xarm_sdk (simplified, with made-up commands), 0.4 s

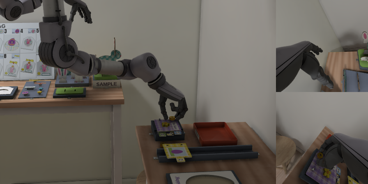R 419 -357 52, 0 1 -100, 82 -57 -1, 24, tips 15 27 124, 22 66 125, 5 67 125, -11 40 65, -27 38 59. L 592 424 282, 0 0 -100, -100 0 0, 96, tips 15 12 123, 26 -105 124, 5 -106 125, -16 -106 122, -40 -102 103. Base. Camera -656 -1325 609, 65 69 -31, 73 -68 0
right.set_servo_cartesian([419.0, -356.6, 52.0, -179.3, -0.5, 55.5])
right.set_gripper_position(216)
right.move_thumb(14.8, 27.1, 124.2)
right.move_index(22.2, 66.4, 125.2)
right.move_middle(5.0, 66.6, 125.3)
right.move_ring(-11.3, 40.2, 65.4)
right.move_little(-27.1, 37.9, 58.7)
left.set_servo_cartesian([592.3, 424.3, 281.7, 180.0, 0.0, -90.0])
left.set_gripper_position(850)
left.move_thumb(15.0, 12.0, 123.1)
left.move_index(25.9, -105.4, 124.4)
left.move_middle(5.0, -106.2, 125.3)
left.move_ring(-16.1, -106.3, 121.7)
left.move_little(-39.7, -102.0, 103.2)
base.move(0.0, 0.0, 0.0)

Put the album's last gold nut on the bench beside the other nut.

right.set_servo_cartesian([421.4, -355.6, 52.3, -179.7, -0.1, 3.9])
right.set_gripper_position(143)
right.move_thumb(14.8, 32.1, 124.2)
right.move_index(22.2, 62.4, 125.2)
right.move_middle(5.0, 61.6, 125.3)
right.move_ring(-11.4, 40.3, 65.5)
right.move_little(-27.1, 37.9, 59.7)
left.set_servo_cartesian([592.7, 424.4, 282.0, 180.0, 0.0, -90.0])
base.move(0.0, -0.1, 0.0)
